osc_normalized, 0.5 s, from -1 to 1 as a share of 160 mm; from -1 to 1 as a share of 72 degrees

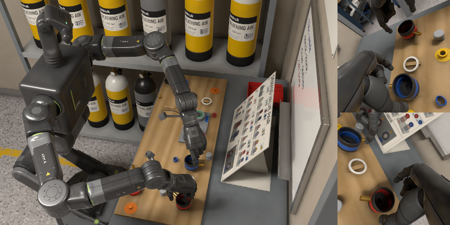R 569 -284 919, 0 0 -100, 84 55 0, 50, tips 15 2 124, 15 91 125, 6 44 74, -10 40 66, -21 39 59. L 566 -100 915, 0 1 -100, -48 88 0, 50, tips 15 -2 124, 15 -91 125, 6 -43 74, -9 -40 66, -21 -39 60. Base. Camera 735 -979 2049, -19 68 -70, 97 23 -5

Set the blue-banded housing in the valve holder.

[0.000, 0.000, 0.000, 0.000, 0.000, 0.000, -0.04, 0.000, 0.000, 0.000, 0.000, 0.000, 0.000, 0.000, 0.000, 0.000, 0.000, 0.000, 0.000, 0.000, 0.000, 0.000, 0.000, -0.001, -0.014, -0.002, -0.002, 0.287, -0.04, 0.000, 0.000, 0.000, 0.000, 0.000, 0.000, 0.000, 0.000, 0.000, 0.000, 0.000, 0.000, 0.000, 0.000, 0.000, 0.000, 0.000, 0.000]
